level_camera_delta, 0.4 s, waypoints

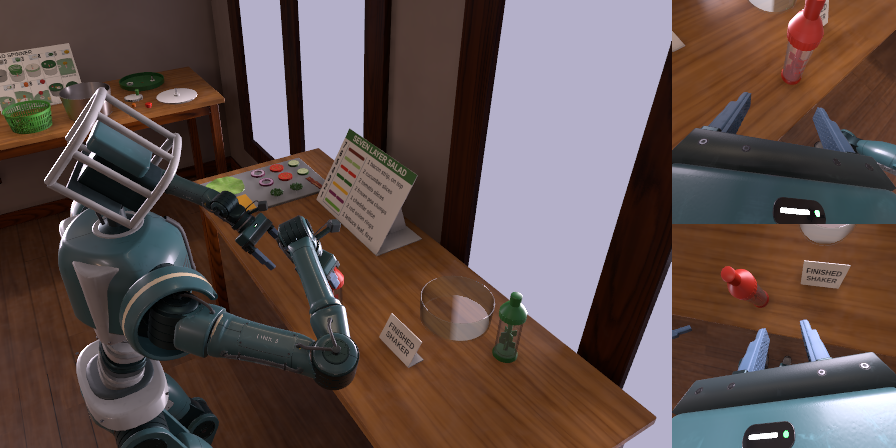R -39 884 1087, 28 89 35, 79 -1 -62, 44. L -181 989 1326, 69 68 -24, -37 5 -93, 88. Base. Camera 1961, -1 55 83, 100 2 0

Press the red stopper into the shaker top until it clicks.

R501500499500500500500 L494494504502500503500
